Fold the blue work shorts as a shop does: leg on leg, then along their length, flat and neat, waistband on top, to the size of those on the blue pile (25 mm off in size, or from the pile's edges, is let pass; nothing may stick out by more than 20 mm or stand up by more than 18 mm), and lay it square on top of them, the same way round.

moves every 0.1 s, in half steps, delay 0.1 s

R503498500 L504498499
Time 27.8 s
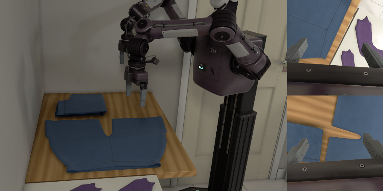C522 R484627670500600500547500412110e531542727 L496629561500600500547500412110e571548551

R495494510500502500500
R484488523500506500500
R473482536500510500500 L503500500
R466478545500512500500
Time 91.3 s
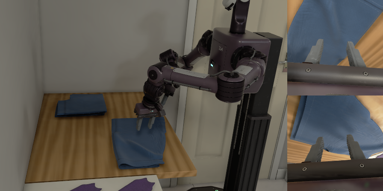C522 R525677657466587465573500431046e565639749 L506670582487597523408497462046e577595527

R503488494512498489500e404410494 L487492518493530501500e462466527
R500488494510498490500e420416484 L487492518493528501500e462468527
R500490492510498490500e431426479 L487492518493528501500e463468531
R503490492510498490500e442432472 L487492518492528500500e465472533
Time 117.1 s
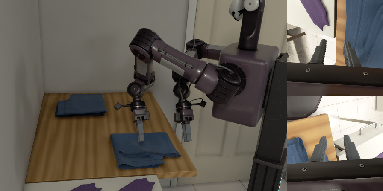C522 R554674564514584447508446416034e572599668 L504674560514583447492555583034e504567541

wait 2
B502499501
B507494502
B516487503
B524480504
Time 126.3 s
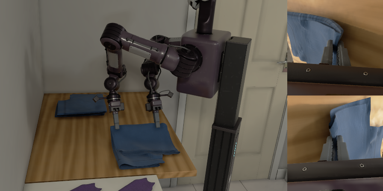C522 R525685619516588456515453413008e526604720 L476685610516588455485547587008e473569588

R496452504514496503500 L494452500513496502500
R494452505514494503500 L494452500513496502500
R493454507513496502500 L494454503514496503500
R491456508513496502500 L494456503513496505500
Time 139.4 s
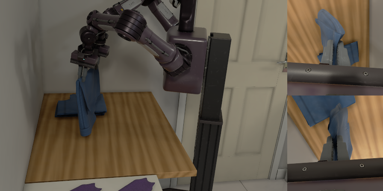C522 R443630663484598511597517483007e507539706 L434629614485598512403483517008e490551546

hold
hold
hold
hold
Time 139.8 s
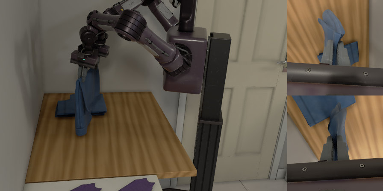C522 R443630663484598511597517483007e507539706 L434629614485598512403483517008e490551546

hold
hold
hold
hold
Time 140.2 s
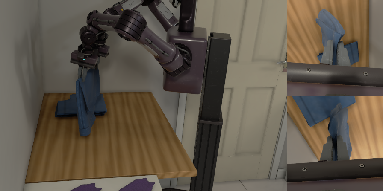C522 R443630663484598511597517483007e507539706 L434629614485598512403483517008e490551546

hold
hold
hold
hold
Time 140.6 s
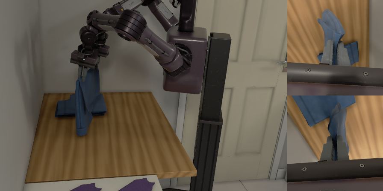C522 R443630663484598511597517483007e507539706 L434629614485598512403483517008e490551546

hold
hold
hold
hold
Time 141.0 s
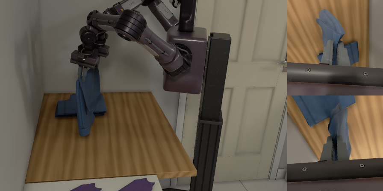C522 R443630663484598511597517483007e507539706 L434629614485598512403483517008e490551546

R497498511500498503500 L500498508500498503500
R491496519501496504500 L497496517501496504500
R486496526501496504500 L495496524500496506500
R485496528500496506500 L493498525500496506500
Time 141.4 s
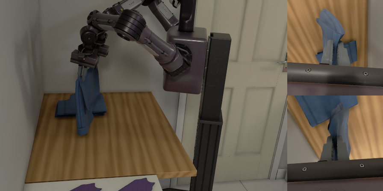C522 R441629666482598511597520485007e507539708 L433629616482598512403480515008e489551548

R482498528500494506500 L492498527500494506500
R481498529501494507500 L489496526500494506500
R479496530501494507500 L490496528501494507500
R479496530500494508500 L489498529500494508500
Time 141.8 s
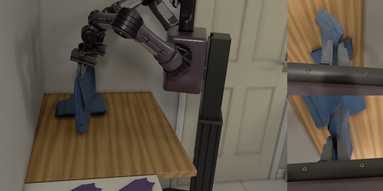C522 R436629672477597511597524489007e508539712 L430629622477597511404476511008e487550552

R476496533500494508500 L488498531500492508500
R476498536501494507500 L487496534500492508500
R475496534501494510500 L486496535500492508500
R473496536501492510500e493516528 L485496533500494508500
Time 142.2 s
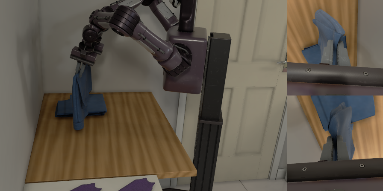C522 R431629678472596510596529493007e508540715 L428629629472595510405471507008e484550557

R472496534501492510500e489526535 L483496535501492510500
R470496536501492510500e487526534 L482498536501492510500
R469496537501492510500e493520528 L482498536501492510500
R469496537501492510500e495522527 L480496535501492510500
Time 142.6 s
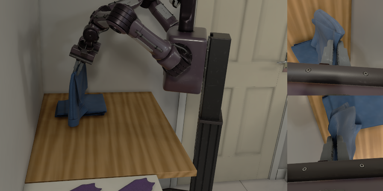C522 R424629686465593508594535499007e507544723 L423629636465593509406465502008e481549564

R469498534501494510500e493526528 L482496533500492511500e490496545
R466496534500494511500 L480496535500492511500e490496548
R466496537499494514500 L479496536500494511500e488500546
R465496536499494514500e499524528 L479498536498494513500
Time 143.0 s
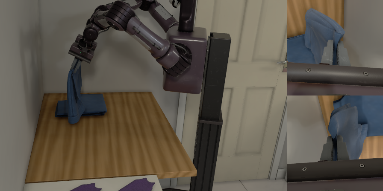C522 R416629694457590507590542504007e507548729 L418629644457590507410458496008e480548573

R465496536498494513500e493532531 L476496536499494514500
R465498536498496513500e495528527 L472496534499496514500
R463496534499496514500e498520518 L470498533499496514500
R463496531499494514500e498518515 L471498530499494514500
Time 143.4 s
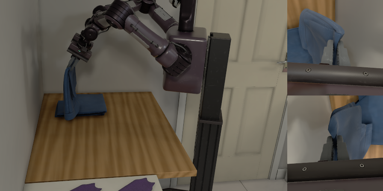C522 R406629703448585504585552507007e508554736 L411629654448585504415448493008e478549586

R464496528499494514500 L471496527499494514500
R464496528499496514500 L471498527498494513500
R464498526499496514500e492534518 L472498526498494513500
R465498524499496514500 L472498523499496514500
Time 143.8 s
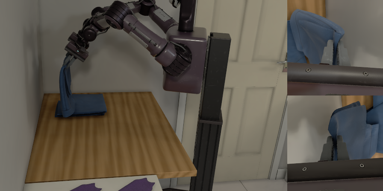C522 R399628709441580501580559509007e508556739 L405629660441581501420441491008e477550593

R465498521498496513500 L472498520499496514500
R467496517498496513500 L474498516498496513500
R468498516498496513500 L474498513498496513500
R468496513498496513500 L474500513498496513500
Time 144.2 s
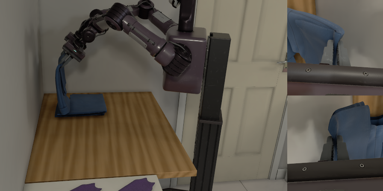C522 R391629714434575498574566511007e507562742 L399629665433575498426434489008e476553601

R467500509498498513500 L474500510498496513500
R466500507498498513500 L473500506498498513500e488532522
R469502505500498511500 L473502503500498511500e483538514
R470502500500498511500 L472504502498498510500e484540515
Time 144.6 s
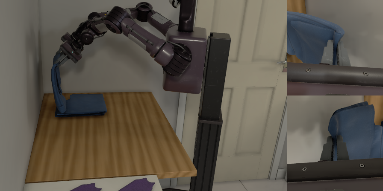C522 R383629717427569496568572511007e505566743 L392629668427568496432427489008e475558607

R473502500498498510500 L473504500498498510500
R474500502498498510500 L477502499498498510500
R477500502498498510500 L480500499498498510500
R482500501500500508500 L483500499500498508500
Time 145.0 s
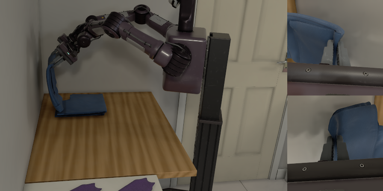C522 R376631718423563493562578512007e502570742 L385631669422563494438422489008e473564611

R490500498 L492500497
R499496496500500503500
hold
hold
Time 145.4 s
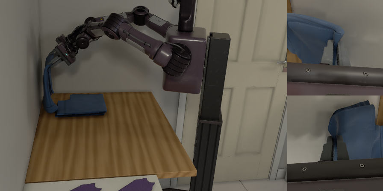C522 R374631718421562493561579512007e501571741 L384631669421562494439421488007e473565611

hold
L503498497
R501498499
hold
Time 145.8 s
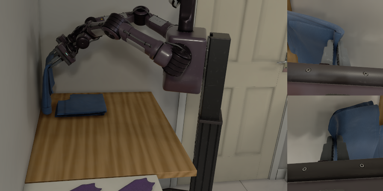C522 R374631718421561493561579511007e501571741 L384631669421562494439421488007e473565611

hold
hold
hold
hold
